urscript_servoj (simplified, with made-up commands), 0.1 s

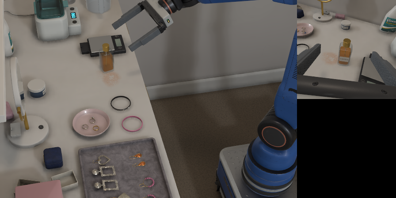R joints 48 -6 121 76 56 -105, 809 -344 886, 88 22 -43, 25 -97 0, 128. Camera 1044 1028 1943, -17 -69 -70, -98 21 2
servoj([0.8413, -0.0984, 2.1153, 1.3238, 0.9769, -1.8373])
rq_move(0)

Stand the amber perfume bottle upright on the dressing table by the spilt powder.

servoj([0.8453, -0.1030, 2.1097, 1.3179, 0.9836, -1.8277])
